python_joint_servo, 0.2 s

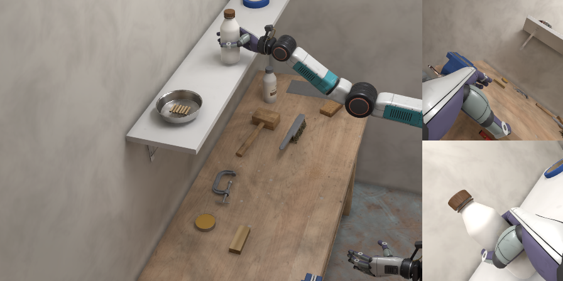R joints 88 45 8 37 -9 -36 88, 615 -795 670, 97 -23 -6, -22 -97 4, 42, tips 15 18 121, 21 82 123, 4 68 123, -12 71 119, -27 81 106. L joints 54 35 -98 107 135 25 1, 436 -117 168, -4 -96 -28, -100 5 -4, 93, tips 15 10 122, 22 -104 119, 4 -105 123, -13 -106 119, -28 -101 98. Torso joints 572. Camera 1259 799 1661, -25 -72 -64, -92 40 -8
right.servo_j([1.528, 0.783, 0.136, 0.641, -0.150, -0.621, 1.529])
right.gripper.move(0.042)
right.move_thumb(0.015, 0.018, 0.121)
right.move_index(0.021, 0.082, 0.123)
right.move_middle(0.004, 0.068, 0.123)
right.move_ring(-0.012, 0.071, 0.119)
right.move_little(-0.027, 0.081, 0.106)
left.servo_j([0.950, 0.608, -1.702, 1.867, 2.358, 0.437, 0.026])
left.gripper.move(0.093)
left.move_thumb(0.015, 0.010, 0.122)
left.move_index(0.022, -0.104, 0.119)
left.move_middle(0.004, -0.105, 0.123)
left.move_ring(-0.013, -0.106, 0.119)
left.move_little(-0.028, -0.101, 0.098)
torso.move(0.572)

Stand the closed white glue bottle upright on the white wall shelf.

right.servo_j([1.594, 0.780, 0.116, 0.538, -0.187, -0.566, 1.539])
right.gripper.move(0.027)
right.move_thumb(0.014, 0.045, 0.113)
right.move_index(0.021, 0.068, 0.123)
right.move_middle(0.004, 0.056, 0.119)
right.move_ring(-0.012, 0.068, 0.118)
right.move_little(-0.026, 0.078, 0.107)
left.move_thumb(0.015, 0.009, 0.121)
left.move_ring(-0.013, -0.105, 0.120)
left.move_little(-0.028, -0.101, 0.099)
